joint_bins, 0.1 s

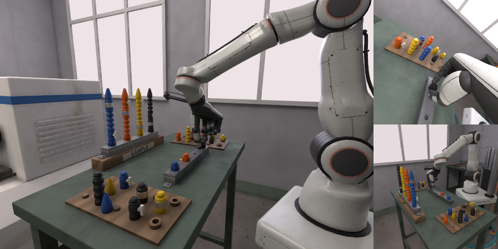R joints -25 3 115 -65 89 90, 508 55 873, 0 -1 -100, 22 -97 1, 11, tips 21 43 176, 25 85 178, 9 64 88, -14 61 79, -31 59 72. Torso joints 352. Base. Camera -11 609 1108, 73 -65 -20, -66 -75 1

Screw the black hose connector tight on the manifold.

128 128 128 128 128 128 24 128 127 128 127 129 128 128 128 128 128 128 128 128 128 128 128 128 128 128
